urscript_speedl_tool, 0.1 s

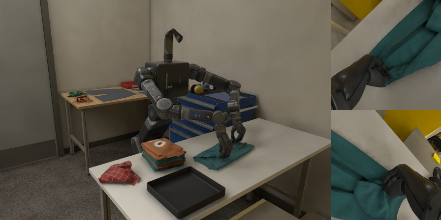R 332 644 1275, -23 94 24, 66 33 -68, 0, tips 16 44 122, 22 58 125, 4 55 124, -13 53 122, -28 55 109. L 464 655 1513, -22 94 25, -63 -33 71, 0, tips 17 -42 123, 21 -57 125, 4 -55 125, -13 -51 122, -27 -53 110. Base. Camera 1482, 0 29 96, 100 -2 0

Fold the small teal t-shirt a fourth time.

speedl(in_tool([-0.003, 0.017, 0.019, 0.02, 0.00, -0.02]), a=5) # right
rq_move(255) # right
set_thumb([0.000, 0.000, 0.000]) # right
set_index([0.000, 0.000, 0.000]) # right
set_middle([0.000, 0.000, 0.000]) # right
set_ring([0.000, 0.000, 0.000]) # right
set_little([0.000, 0.000, 0.000]) # right
speedl(in_tool([0.006, -0.002, 0.009, -0.05, 0.01, -0.03]), a=5) # left
rq_move(255) # left
set_thumb([0.000, 0.000, 0.000]) # left
set_index([0.000, 0.000, 0.000]) # left
set_middle([0.000, 0.000, 0.000]) # left
set_ring([0.000, 0.000, 0.000]) # left
set_little([0.000, 0.000, 0.000]) # left
set_base([0.000, 0.000, 0.00])
